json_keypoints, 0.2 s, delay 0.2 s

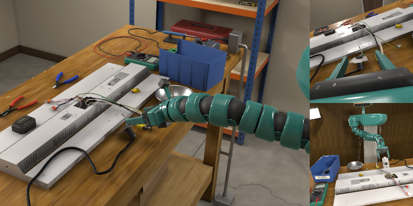R 511 506 87, 73 50 -47, 57 -82 0, 78. Camera -632 849 808, 82 -29 -49, -31 -95 3
{"arm": {"points": [424.3, 446.1, 143.5, 483.5, 546.7, 87.0, 539.3, 465.7, 86.8]}}

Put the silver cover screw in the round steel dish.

{"arm": {"points": [394.4, 438.5, 159.7, 446.9, 541.4, 100.9, 507.0, 463.5, 100.5]}}
